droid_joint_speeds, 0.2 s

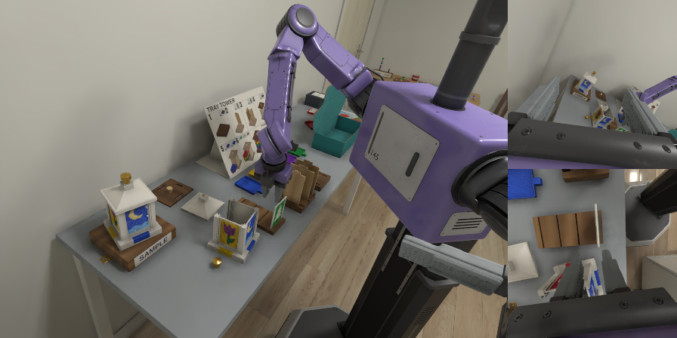R joints 130 23 38 125 -45 -69 40, 347 -156 163, -16 -19 -97, -77 64 0, 30. L joints 135 119 72 117 122 70 -47, 423 391 477, 65 -74 -13, -66 -65 38, 94. Torso joints 820. Base. Camera 597 514 694, -22 -81 -53, -97 20 11

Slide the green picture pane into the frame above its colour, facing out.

[0.09, 0.07, -0.28, 0.35, -0.27, 0.31, 0.26, 0.68, 0.00, 0.01, 0.01, 0.00, 0.00, 0.01, 0.00, 0.00, 0.000, 0.000, 0.000, 0.00]
